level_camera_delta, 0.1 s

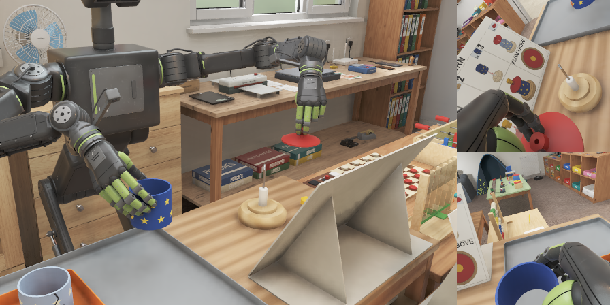R -153 407 829, 70 70 14, 19 0 -98, 78, tips 15 2 125, 21 95 126, 4 95 125, -12 91 121, -28 92 108. L 206 374 1166, 0 100 0, 12 0 99, 16, tips 15 -30 124, 23 -61 125, 6 -60 124, -10 -43 56, -22 -41 51. Base. Camera 1373, 1 36 93, 100 -3 0

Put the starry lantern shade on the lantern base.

R537480530500491500485t501513501i500492501m500495500r500500500l500500500 L500500500500500500485t502488497i499508497m500504498r500500500l500500500 B500500500
